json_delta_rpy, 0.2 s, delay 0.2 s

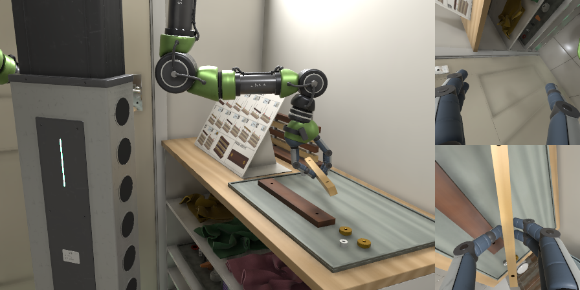R 146 -547 105, 4 -43 -90, 27 -86 43, 12, tips 0 -14 145, 12 15 147, -12 15 147. L 236 193 66, 76 -13 -64, -63 11 -77, 126, tips 0 75 145, 12 -74 147, -12 -74 147. Base. Camera -929 -583 475, 92 27 -28, 29 -96 2

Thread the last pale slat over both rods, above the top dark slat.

{"right": {"position": {"x": 2.8, "y": 1.0, "z": 3.8}, "rotation": {"roll": -0.2, "pitch": 0.7, "yaw": 3.1}, "grip": 0.00}}
